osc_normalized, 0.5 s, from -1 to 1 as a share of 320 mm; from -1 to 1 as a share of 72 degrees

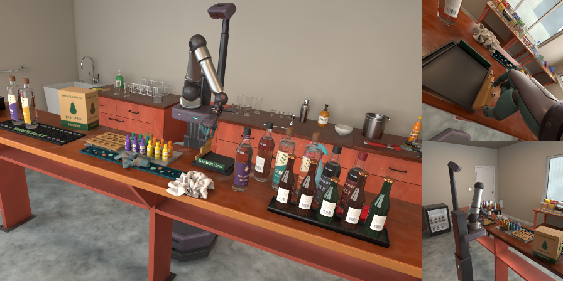R 392 280 101, 0 -7 -100, 100 -10 1, 33, tips 15 13 124, 15 78 125, 6 45 63, -10 43 56, -22 42 51. Base. Camera 1826 819 674, -88 -32 -35, -37 92 9

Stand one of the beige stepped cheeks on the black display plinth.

[0.135, -0.149, 0.120, 0.008, 0.005, 0.226, 0.03, 0.000, -0.041, 0.001, -0.001, 0.045, 0.002, 0.000, -0.007, 0.025, 0.000, -0.006, 0.019, 0.000, -0.003, 0.015, 0.000, 0.000, 0.000]
